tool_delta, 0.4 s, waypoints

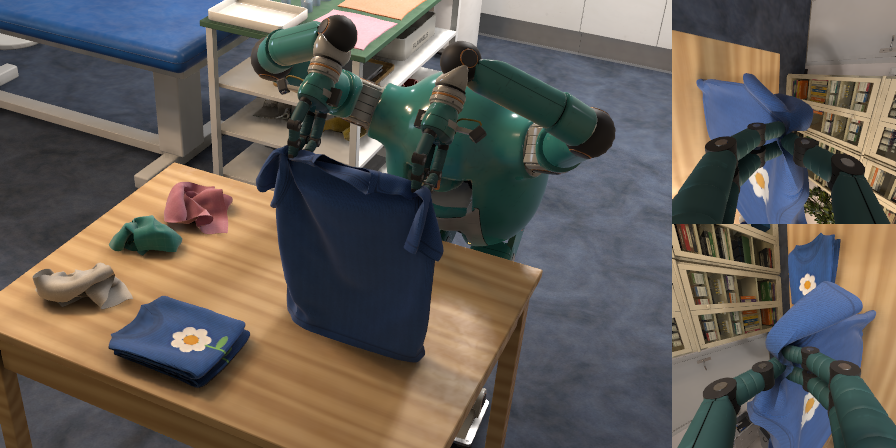R -53 826 1492, -31 71 -63, 32 70 64, 0, tips 0 -6 143, 12 6 145, -12 7 145. L 160 828 1386, -32 72 -62, -33 -70 -64, 0, tips 0 5 142, 12 -7 144, -12 -7 145. Base. Camera 1978, 1 55 84, 100 -2 0

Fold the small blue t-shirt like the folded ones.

R497453522513500500500t500522486i500482490m500481490 L503547522486500500501t500479487i500517491m500518491 B500500500
